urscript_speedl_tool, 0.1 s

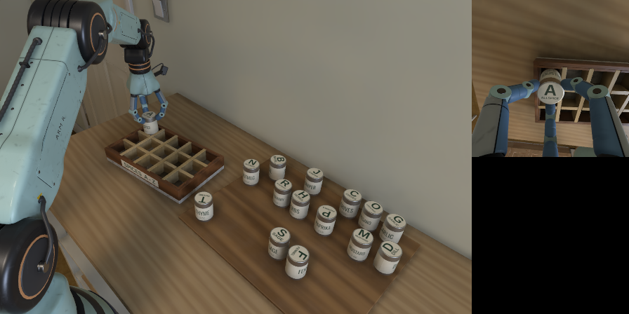R -260 577 931, 1 100 0, 44 0 -90, 38, tips 0 -28 146, 24 13 146, -22 12 146. Base. Camera 678, 1 62 79, 100 -1 0

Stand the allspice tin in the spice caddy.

speedl(in_tool([-0.002, 0.001, 0.061, 0.00, 0.00, 0.00]), a=5)
rq_move(214)
set_thumb([0.000, 0.000, 0.000])
set_index([0.000, 0.000, 0.000])
set_middle([0.000, 0.000, 0.000])
set_base([0.000, 0.000, 0.00])
